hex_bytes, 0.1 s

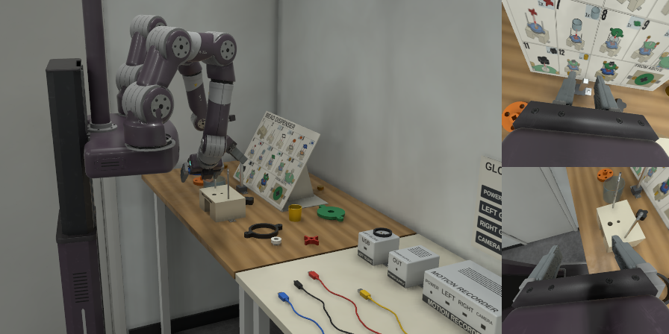R -166 618 1869, -26 64 72, 94 1 34, 94. L -40 670 2233, 63 72 29, 42 0 -91, 36. Base. Camera 803, 0 30 95, 100 0 0

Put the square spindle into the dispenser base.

8008008008008008000007F58038098008008009D5800800800
